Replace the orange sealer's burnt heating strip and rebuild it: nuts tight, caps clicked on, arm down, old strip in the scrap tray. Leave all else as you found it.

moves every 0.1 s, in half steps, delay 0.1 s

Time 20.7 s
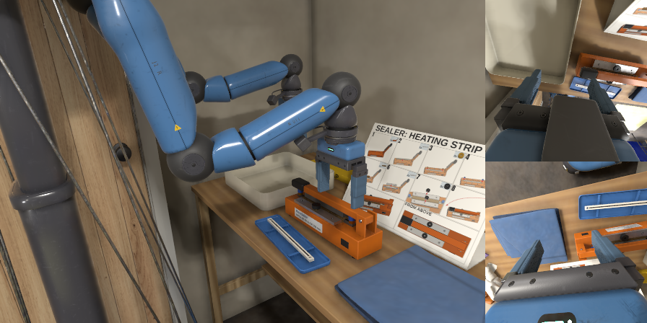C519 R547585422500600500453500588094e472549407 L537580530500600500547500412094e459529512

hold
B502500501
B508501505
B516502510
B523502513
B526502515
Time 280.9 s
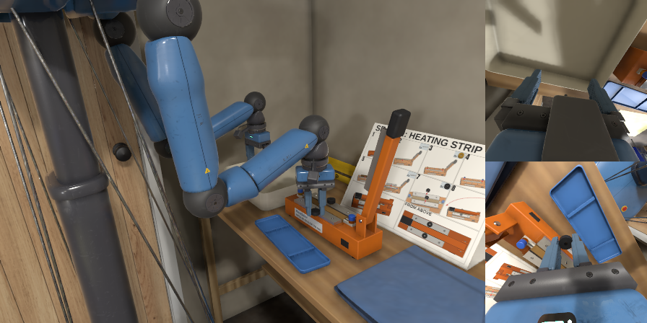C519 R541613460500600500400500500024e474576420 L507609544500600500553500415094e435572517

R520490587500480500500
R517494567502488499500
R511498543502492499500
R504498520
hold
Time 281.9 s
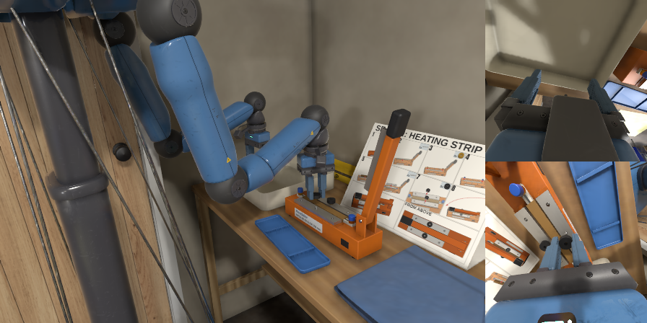C519 R545611478501600500401501485024e485574430 L507609544500600500553500415094e435572517

R500524500
R500528500
R500526500
R500522500
R500514500
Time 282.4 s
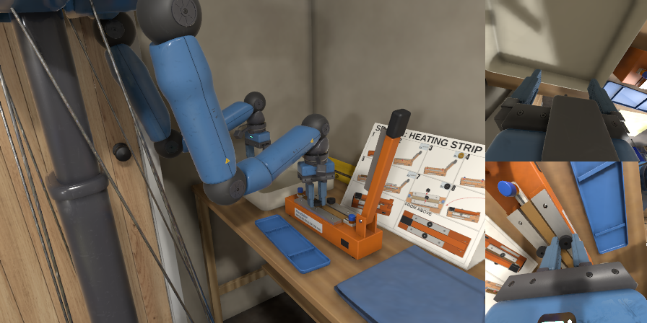C519 R546618478500600500401500485024e484574429 L507609544500600500553500415094e435572517

R500512500500500500500
hold
hold
R502502499500522500500
R502502499500548500500
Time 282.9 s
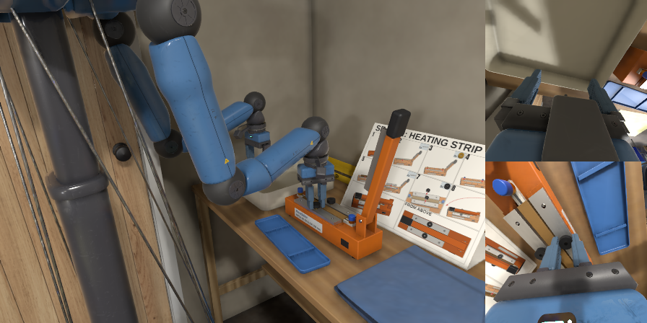C519 R545619479500600500401500487024e484574429 L507609544500600500553500415094e435572517

R502502499500574500500
R502502499500592500500
R500502500500602500500
R500502500500604500500
R500502500500604500500
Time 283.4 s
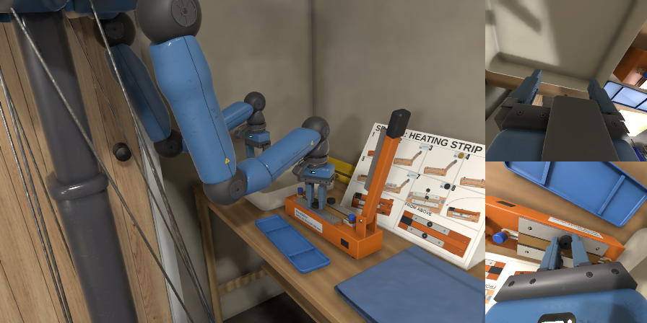C519 R546619478500600500421500561024e484574429 L507609544500600500553500415094e435572517

R500502500500606500500
R498502501500606500500
R498502501502604499500
R498502501502604499500
R499502503500604500500
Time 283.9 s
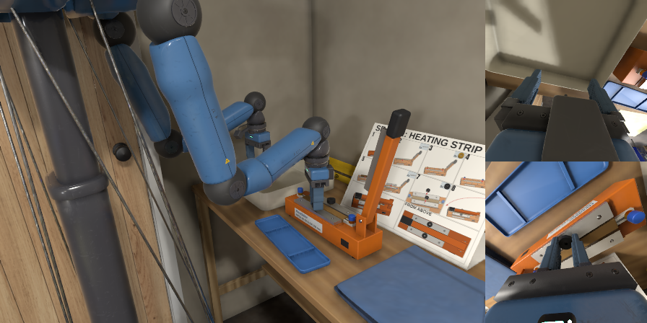C519 R546619478500600500506500600024e484574429 L507609543500600500553500415094e435572517

R499502503500604500500
R499502503502606499500
R499502503502604499500
R500502504500604500500
R500502504502604499500
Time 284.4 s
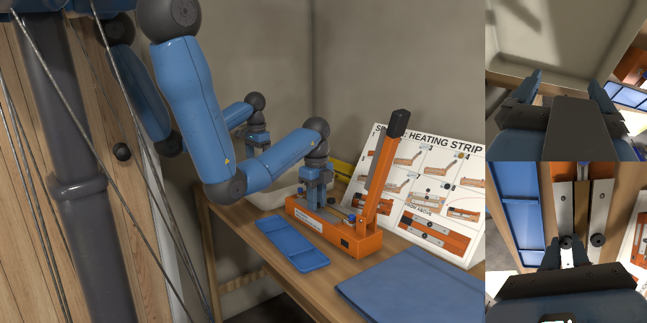C519 R546619478500600499586500550024e484574429 L507609543500600500553500415094e435572517

R500502504502604499500
R500502504502604499500
R500502506502602499500
R502502506502584499500
R502502506502560499514
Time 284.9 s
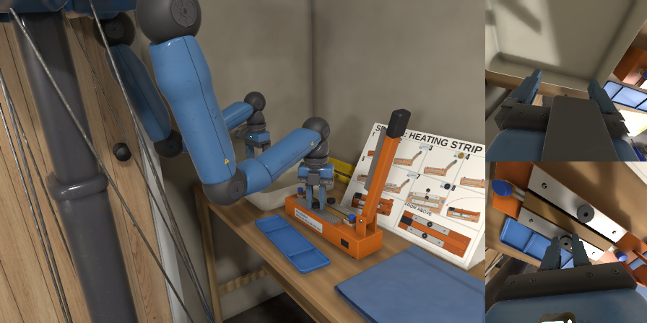C519 R545619478500600500591500459024e484574429 L507609543500600500553500415094e435572517

R502502506500532500510
hold
hold
R501500502502498499500
R499498498502480499500
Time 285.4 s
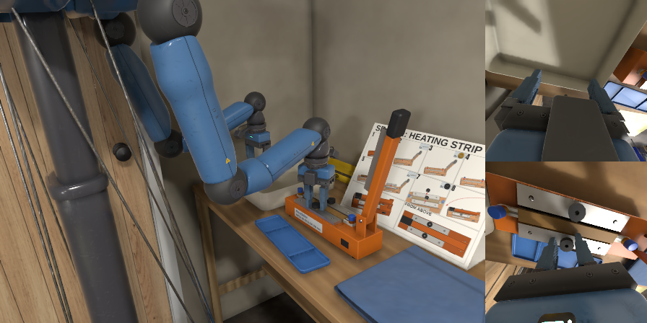C519 R546620479499600500581500441034e485574429 L507609544500600500553500415094e435572517

R499498498500456500500
R500498500500430500500
R500500500500410500500
R500500500500400500500
R500500500500398500500
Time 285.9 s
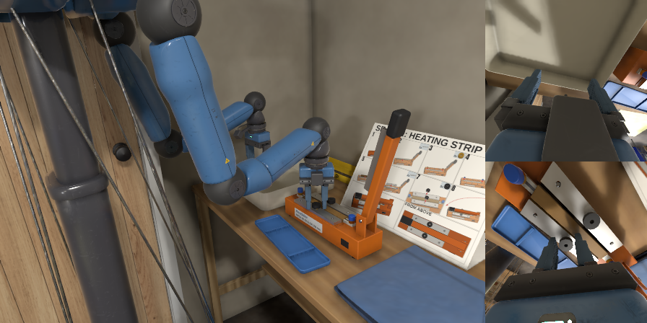C519 R546620478500600500600500497034e484574429 L507609544500600500553500415094e435572517

R500498500500400500500
R500498500500400500500
R500500500502398499500
R500500500500398500500
R499500498500400500500
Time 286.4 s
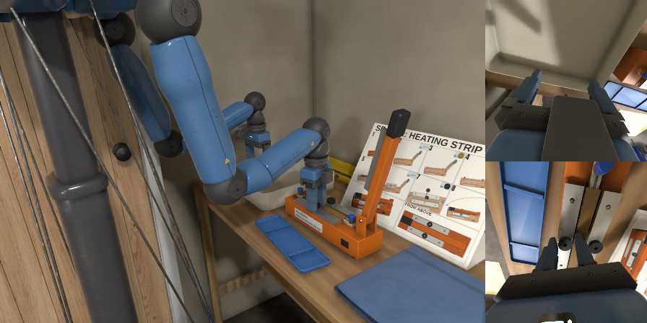C519 R546620478500600500560500580034e484574429 L507609544500600500553500415094e435572517

R500498500500400500500
R500500500500398500500
R500500500500398500500
R498500501500400500500
R498498501500400500500
